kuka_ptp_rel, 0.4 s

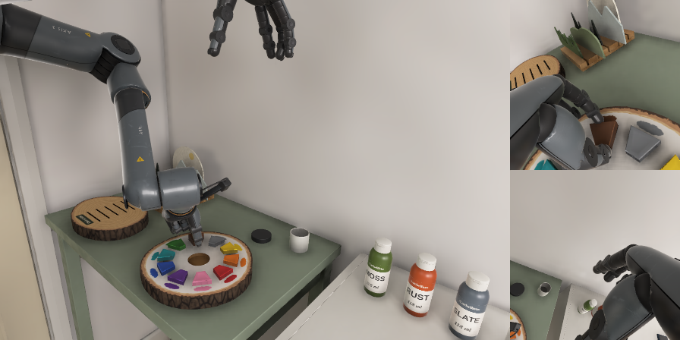R joints 84 51 -44 106 -114 102 -116, 505 -22 467, 0 0 -100, 100 0 0, 96, tips 17 -13 122, 29 106 123, 6 107 125, -18 107 121. L joints 75 35 -114 109 58 -93 -160, 466 139 47, 28 3 -96, 4 -100 -2, 15, tips 17 -25 123, 25 -67 124, 6 -45 63, -14 -43 56. Torso joints 747. Camera 204 -500 453, 53 78 -33, 83 -55 3

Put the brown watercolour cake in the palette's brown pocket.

L: PTP_REL {A1 -0.30, A2 2.95, A3 0.55, A4 1.40, A5 -0.64, A6 3.73, A7 -1.44}
L: GRIP(0.2)
L: SET_thumb({thumb_x -1.0, thumb_y 4.3, thumb_z 1.6})
L: SET_index({index_x 0.5, index_y -5.5, index_z 2.0})
